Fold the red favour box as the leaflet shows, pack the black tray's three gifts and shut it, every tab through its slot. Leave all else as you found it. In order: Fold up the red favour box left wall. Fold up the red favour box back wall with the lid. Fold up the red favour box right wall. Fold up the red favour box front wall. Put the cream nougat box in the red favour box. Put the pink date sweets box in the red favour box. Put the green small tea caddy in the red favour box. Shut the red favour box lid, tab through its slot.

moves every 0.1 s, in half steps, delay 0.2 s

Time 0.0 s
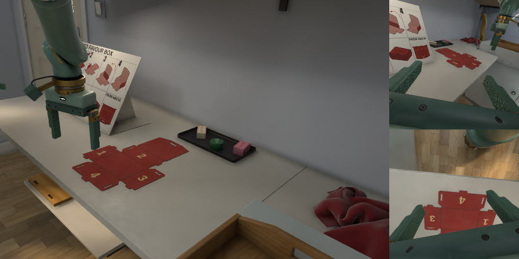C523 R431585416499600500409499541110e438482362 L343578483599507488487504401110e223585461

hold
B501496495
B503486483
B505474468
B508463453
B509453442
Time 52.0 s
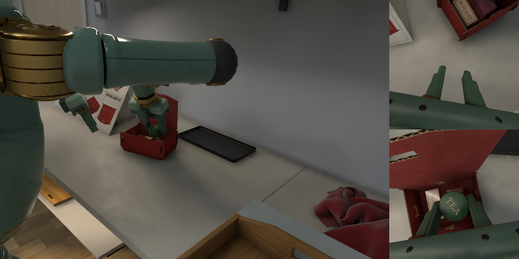C523 R474604475517591538592500460045e511532403 L427598465538591515536500407030e351517492

R498514499
R501506498500500500510
R501502498500500500508
hold
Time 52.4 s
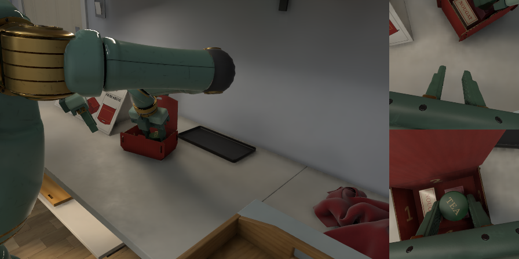C523 R473608475517591539592500460045e510534403 L427598465538591515536500407030e351517492

hold
R498494499 L500500500500502500500
R498470499 L504502501500512500500
R500442500 L507506505500522500500
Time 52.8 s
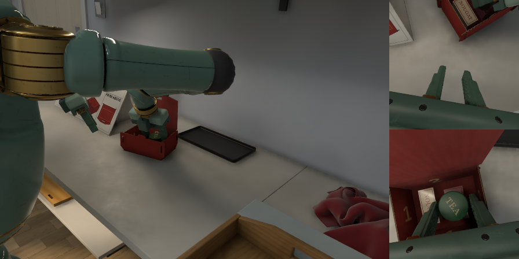C523 R474608475517591539592500460053e510534403 L427598465538591514536500407030e351517493

R503422503e506450496 L508508507500530500500
R504410506 L510508508502534501500
R505406509 L510508506502534501500
R508406512497500501500 L510508506499536502500
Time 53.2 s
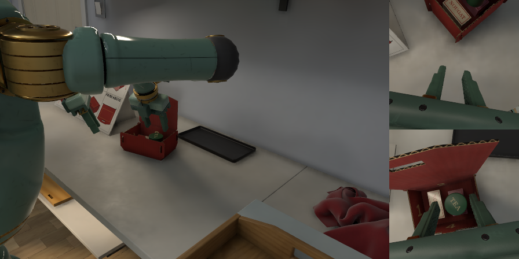C523 R474592476517591539592500460053e512525402 L429600467540591507515500401030e349518493

R509406515 L510508508499536502500
R513412520497500501460 L510508508500536500500
R524438542498500499460 L509508506500536500500
R532466560500500500465 L509508506500534500500
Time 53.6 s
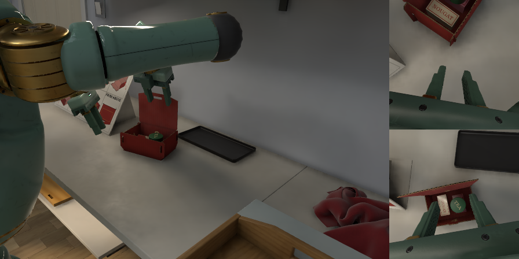C523 R477570481516591537592500460020e511514401 L432602469540591494484500401030e349518493

R530486560 L506506507500528500500
R523498546 L505504504499520502500
R512500524 L502502501500510500500
R504500506
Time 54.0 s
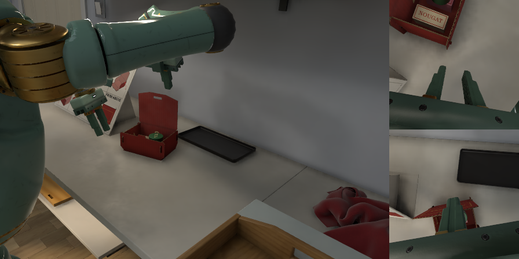C523 R482568491516592537592500460000e508513407 L433604470538591486467500406030e350519493

L498498499500500500500
hold
hold
hold
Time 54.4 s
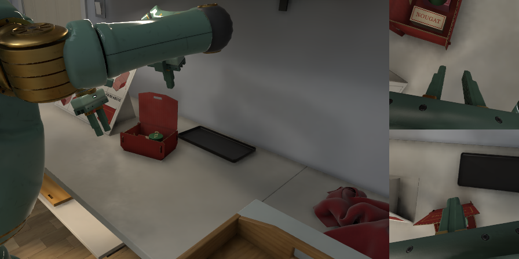C523 R483568492516591537592500460000e507514407 L433604470538591486466500406030e350519493

hold
L518512509500506500500
R500502500 L536526519500512500500
R501524498 L542530515500510500500
R498544495 L542524508500508500500
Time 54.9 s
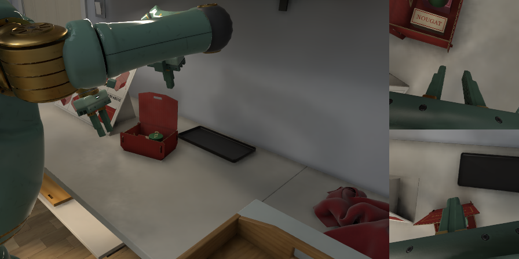C523 R483568492516591537592500460000e507514407 L437606472538591484462500408030e353522492

R491544479 L536516497
R486530464498500499500 L527510492
R483518452497500501500 L516506492
R478514448497500503500 L506500496503500499470
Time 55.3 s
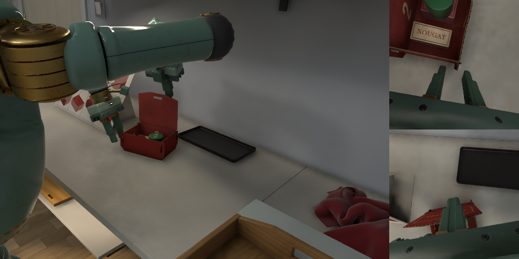C523 R481577487516592537592500460000e509518406 L445611472537591482459499409030e361527490

R477520445495500502500e510498480
R476530447492500503500 L500498500500500500500
R477540450492500503500 L500500500
R479546455492500503500
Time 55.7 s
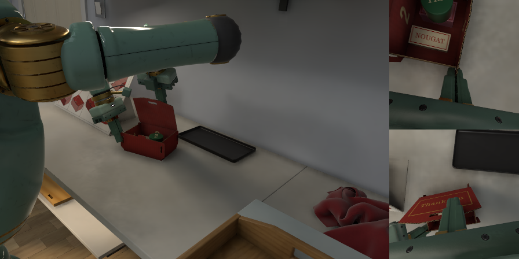C523 R477581477515593534592500460000e512518401 L446611472537591483458500409001e361527490

R483550461492500503500
R487552469492500503500
R491548479495500502500
R494540489497500501500
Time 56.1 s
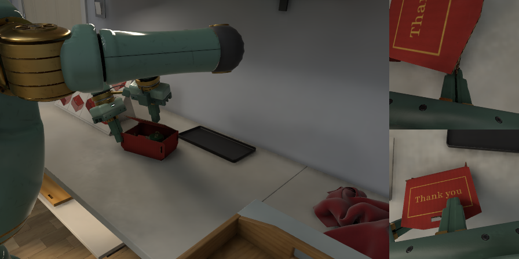C523 R473592468512595529592500460000e513524399 L446611472537591483458500409001e361527490

R496530494497500501500
R499522497
R501518498497500501500
R499516497
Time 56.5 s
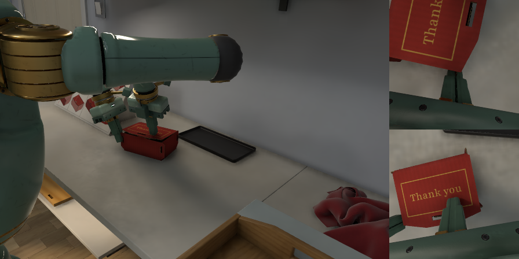C523 R472600467512596527592500460000e513528400 L446611472537591483458500409001e361527490

R499510497
hold
hold
hold
hold
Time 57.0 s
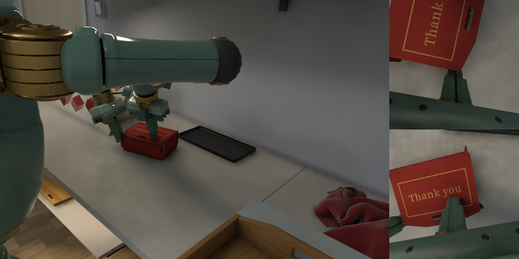C523 R472601467512596527592500460000e512528400 L446611472537591483458500409001e361528490

L499500502
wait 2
R500474500 L499500502500500500529
R499436504500500500500
R496406516508500497500
R491400522510500496540e494444504 L496496499
R491414522510500496540 L479484504500496500500
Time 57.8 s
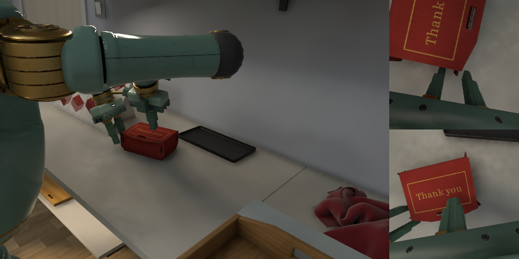C523 R472589468512595529592500460000e513522399 L446611472537591483458500409030e361528490

R495438517509500495540 L460472508500492500500
R496466509505500498527 L453462494500482500500
L455454478501474498500
R501498498500500500500 L458454470500470500500e471446503
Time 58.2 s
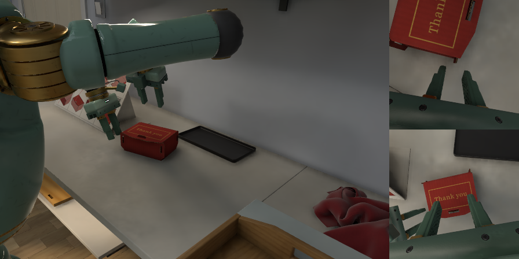C523 R471575472515593535592500460064e511515400 L437604472539591487468500405030e354522492

L460458471500472500500e474452500
L467466476500478500500e479464498
L477474482500484500500
L487488488500490500500
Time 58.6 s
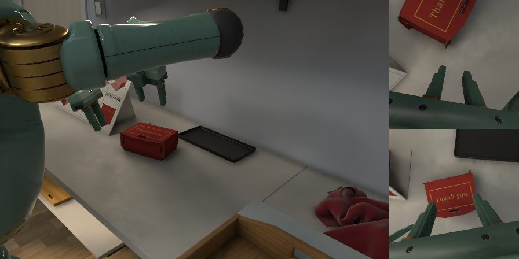C523 R471575472515593534592500460064e512515400 L429596466541591495486501401030e348511492

hold
hold
L500498500
hold
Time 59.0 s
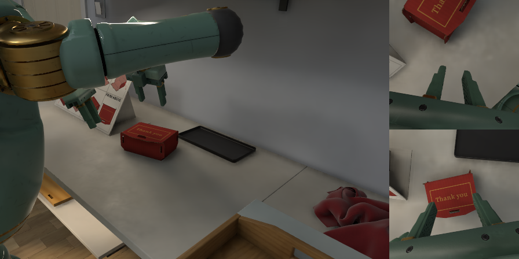C523 R471575472515593534592500460064e511514400 L428595465541591496489500401030e347510492

hold
hold
hold
hold
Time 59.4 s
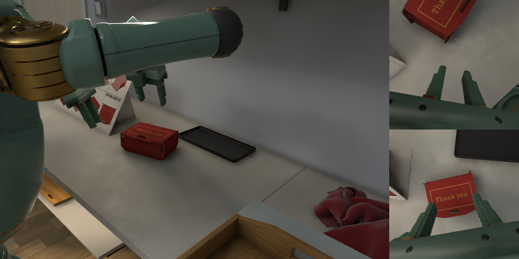C523 R471575472515593534592500460064e511514400 L428595465541591496489501401030e347510492

hold
hold
hold
hold
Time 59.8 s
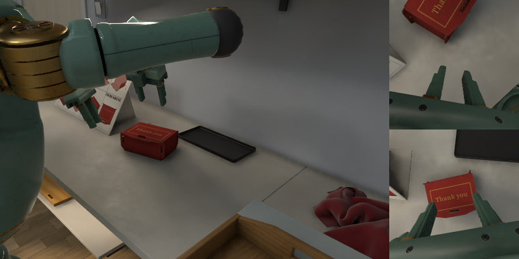C523 R471575472515593534592500460064e511514400 L428595465541591496489501401030e347510492

hold
hold
hold
hold
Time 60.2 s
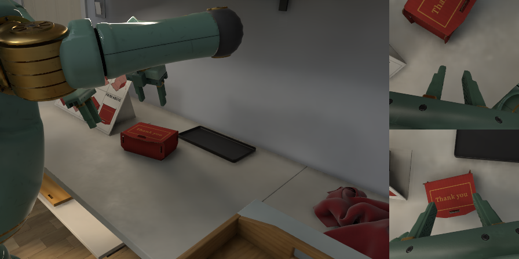C523 R471575472515593534592500460064e511514400 L428595465541591496489501401030e347510492

done
